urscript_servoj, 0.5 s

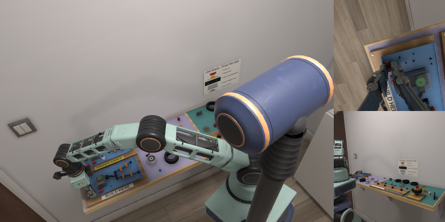R joints -42 57 2 57 -2 67 155, 508 442 50, 0 -1 -100, 93 -36 0, 10. Torso joints 354. Base. Camera -161 465 1005, 57 -43 -70, -68 -72 -11
servoj([-0.7323, 0.9881, 0.0330, 0.9950, -0.0365, 1.1673, 2.7023])
rq_move(236)
set_torso([0.354])
set_base([0.000, 0.000, 0.0000])

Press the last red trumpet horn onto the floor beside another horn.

servoj([-0.7280, 1.0142, 0.0341, 0.9841, -0.0318, 1.1642, 2.6964])
rq_move(255)
set_base([0.000, 0.000, 0.0002])
